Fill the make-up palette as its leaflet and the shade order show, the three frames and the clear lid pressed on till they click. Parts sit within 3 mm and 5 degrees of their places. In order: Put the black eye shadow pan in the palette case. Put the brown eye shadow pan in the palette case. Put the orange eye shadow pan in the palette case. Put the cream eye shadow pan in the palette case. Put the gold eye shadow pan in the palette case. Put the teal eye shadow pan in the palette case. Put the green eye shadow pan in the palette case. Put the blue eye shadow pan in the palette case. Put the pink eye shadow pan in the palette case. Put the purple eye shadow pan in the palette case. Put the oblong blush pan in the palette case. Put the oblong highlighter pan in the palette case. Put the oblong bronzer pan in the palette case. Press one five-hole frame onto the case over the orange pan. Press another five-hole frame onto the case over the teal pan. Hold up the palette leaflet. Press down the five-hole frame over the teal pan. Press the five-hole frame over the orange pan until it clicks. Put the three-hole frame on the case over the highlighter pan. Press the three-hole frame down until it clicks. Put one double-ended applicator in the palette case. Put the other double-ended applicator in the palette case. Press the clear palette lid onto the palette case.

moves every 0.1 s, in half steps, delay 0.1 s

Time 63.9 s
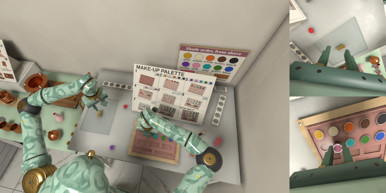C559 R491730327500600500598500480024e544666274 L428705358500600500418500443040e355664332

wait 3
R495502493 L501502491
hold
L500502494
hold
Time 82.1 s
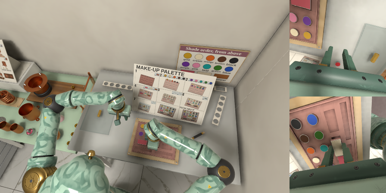C559 R498730314500600500480500402025e554672265 L456720347500600500402500520029e380668337

R497506497
R499512496
R499516496
R498516494
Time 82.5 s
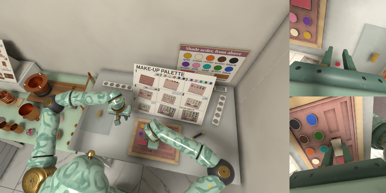C559 R498732314500600500480500402025e554673265 L456720347500600500402500520029e380668337

R498512494
R497508497
R495504498
R492502497
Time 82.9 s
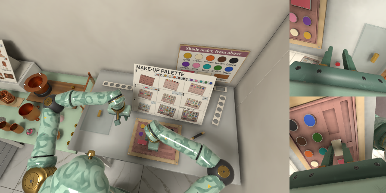C559 R498734314500600500480500402025e555674265 L456720347500600500402500520029e380668337

R494502496
R497502497
R499504496
R499504496500502500510
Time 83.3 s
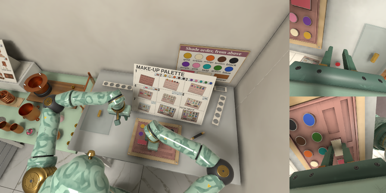C559 R498734314500600500481500402025e554675265 L456720347500600500402500520029e380668337

R497502497500500500505
hold
hold
R496498495
R498484494500498500500
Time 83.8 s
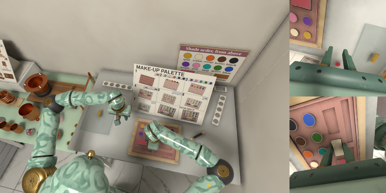C559 R498735314500600500481500402030e555675265 L456720347500600500402500520029e380668337

R504468494500494500500
R528454489500484500500
R560450483498474501510
R588466477499468503500
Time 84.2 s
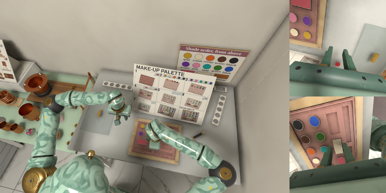C559 R503727313501600500489500401030e558669258 L456720347500600500402500520029e380668337

R601486474501464502500
R609494471500464500500
R611498470499464498500
R610502473499464498500
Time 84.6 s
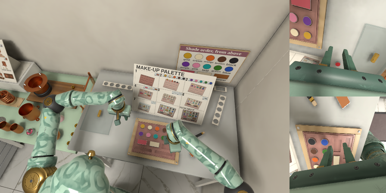C559 R523723309499600500513500401030e565669244 L456720347500600500402500520029e380668337

R601508474500468500500
R584514479500472500500
R566522481499478498500
R540524487499484498500
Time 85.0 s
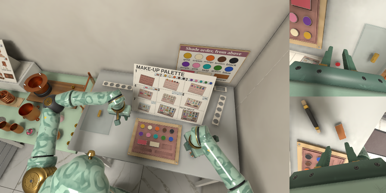C559 R545725304499600500537501407040e569671229 L456720347500600500402500520029e380668337

R519522493499490498500
R505512496
R500504496
hold
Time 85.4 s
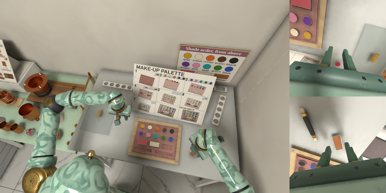C559 R551729303500600500544500410040e570673227 L456720347500600500402500520029e380668337

hold
R498518494500498500500
R498534494500496500500
R499536496
R499528496
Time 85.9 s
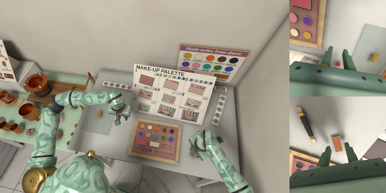C559 R551734303500600500546500411040e570675227 L456720347500600500402500520029e380668337

R499516496
R499506496500500500477
hold
hold
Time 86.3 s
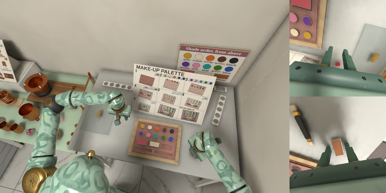C559 R551737303500600500546500411031e570676227 L456720347500600500402500520029e380668337

hold
R500496494
R500484494
R494468496500504500500
